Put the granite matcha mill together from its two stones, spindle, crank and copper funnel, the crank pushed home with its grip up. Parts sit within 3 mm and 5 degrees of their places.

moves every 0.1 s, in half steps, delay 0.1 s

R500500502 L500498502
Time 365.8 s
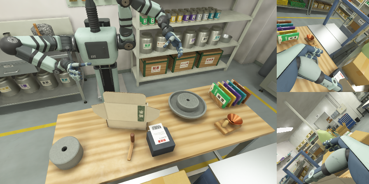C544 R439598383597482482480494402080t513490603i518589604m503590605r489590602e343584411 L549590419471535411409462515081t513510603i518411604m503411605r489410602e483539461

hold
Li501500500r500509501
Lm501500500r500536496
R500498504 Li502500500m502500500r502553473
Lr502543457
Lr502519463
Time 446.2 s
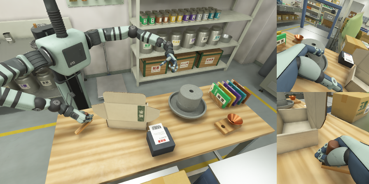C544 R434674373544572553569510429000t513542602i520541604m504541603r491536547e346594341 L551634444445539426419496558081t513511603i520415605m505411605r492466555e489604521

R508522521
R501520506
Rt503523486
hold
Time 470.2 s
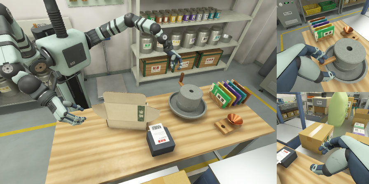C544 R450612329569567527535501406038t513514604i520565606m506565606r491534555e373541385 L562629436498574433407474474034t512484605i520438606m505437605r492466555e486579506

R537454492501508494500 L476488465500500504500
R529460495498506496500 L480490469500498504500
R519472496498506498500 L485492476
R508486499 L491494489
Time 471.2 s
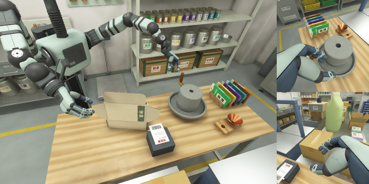C544 R460600327573565521528500404038t513514604i520565606m506565606r491534555e377540390 L557626427495574433408470473034t512484605i520438606m505437605r492466555e485576499

hold
hold
hold
B501501500
B503504500
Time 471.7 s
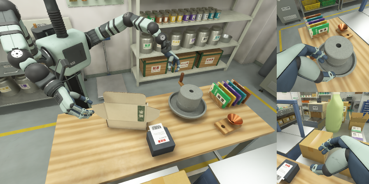C544 R460600327573565521528500404038t513514604i520565606m506565606r491534555e377540390 L557626427495574433408470473034t512484605i520438606m505437605r492466555e485576499

B508508499
B514513497
B519519496
B523523495
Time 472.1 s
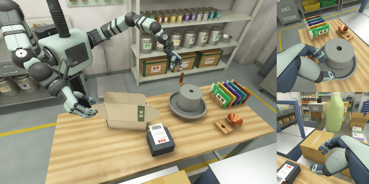C544 R465600327574564521527500404038t513514604i520565606m506565606r491534555e382540390 L562625427495574433408470474034t512484605i520438606m505437605r492466555e490576499

B527527494
B531531493
B535535492
B539538492
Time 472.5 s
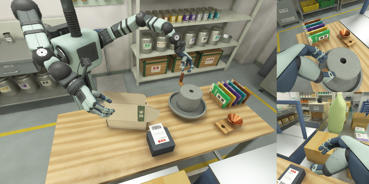C544 R480600329574565519525500403038t513514604i520565606m506565606r491534555e397540393 L579626426494574433408470476034t512484605i520438606m505437605r492466555e507576500

B542542492
B544544491
B546546490
B549548489
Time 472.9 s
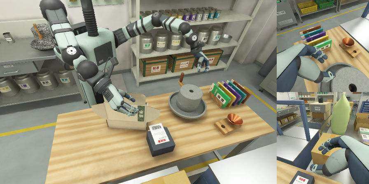C544 R503600330574565517523500403038t513514604i520565606m506565606r491534555e420540397 L604626426492574433407470478034t512484605i520438606m505437605r492466555e533576502

B550549489
B550549489
B550550489
B550550489
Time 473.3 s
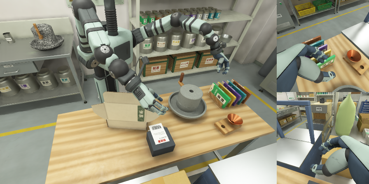C544 R529600332575565515519500402038t513514604i520565606m506565606r491534555e448540401 L633626423489574434406470481034t512484605i520438606m505437605r492466555e564576502

B550550490
B549548490
B546546490
B545544490
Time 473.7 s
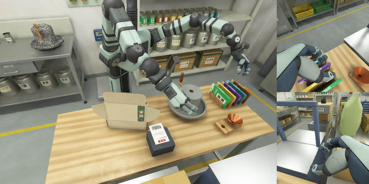C544 R555600332575565512516500401038t513514604i520565606m506565606r491534555e476540404 L662626421487574434406470484034t512484605i520438606m505437605r492466555e595576501

B542541491
B539539492
B535536493
B531531493
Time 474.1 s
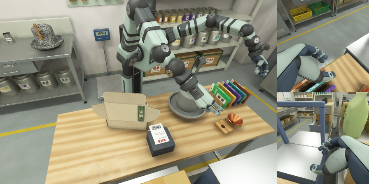C544 R576600332575565510514500401038t513514604i520565606m506565606r491534555e500540406 L686626417485574434406470487034t512484605i520438606m505437605r492466555e622576500

B528527494
B523523495
B518519496
B514514497
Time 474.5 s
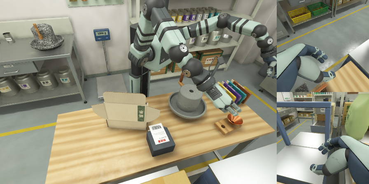C544 R590600331576565509512500401038t513514604i520565606m506565606r491534555e516540407 L701626415484574435405470489034t512484605i520438606m505437605r492466555e640576498

B509509498
hold
hold
hold
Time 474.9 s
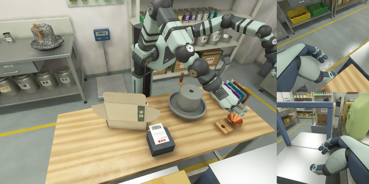C544 R594600331576565509511500401038t513514604i520565606m506565606r491534555e522540408 L705626414484574435405470489034t512484605i520438606m505437605r492466555e646576498

hold
hold
hold
hold
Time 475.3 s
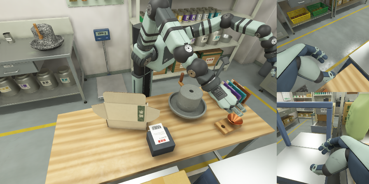C544 R593600331576565509511500401038t513514604i520565606m506565606r491534555e522540407 L705626414484574435405470489034t512484605i520438606m505437605r492466555e646576497

hold
hold
L483514488500498504500
L469534474501498508500
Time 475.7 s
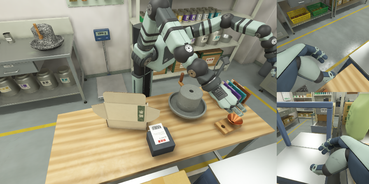C544 R593600331576565509511500401038t513514604i520565606m506565606r491534555e522540407 L704626414484574434405470489034t512484605i520438606m505437605r492466555e646576498

L456548464503498510500
L446552459501496512500
L439556456500494514500
L435556456502496514500
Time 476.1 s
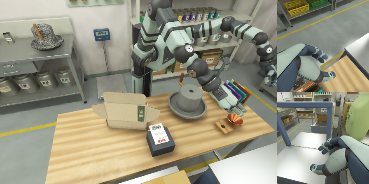C544 R593600331576565509511500401038t513514604i520565606m506565606r491534555e522540407 L694637405479573435409461486034t512484605i520438606m505437605r492466555e646579492

L435556456502496516500
L433556456500496516500
L433556458500496514500
L434554460502496514500
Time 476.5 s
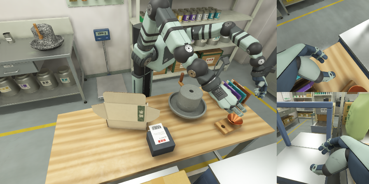C544 R593600331576565509511500401038t513514604i520565606m506565606r491534555e522540407 L680650395472570435414451483034t512484605i520438606m505437605r492466555e645584484

L438548466502496514500
L441544473500496514500
L448540480501496512500
L453534486501496510500
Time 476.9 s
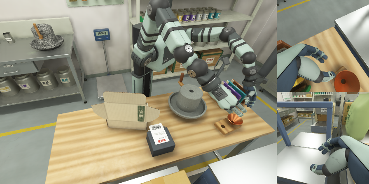C544 R593600331576565509511500401038t513514604i520565606m506565606r491534555e522540407 L666661387467568434421442480034t512484605i520438606m505437605r492466555e643590476

L461526493501496510500
L468520498499498508500
L482512502500500504500
hold
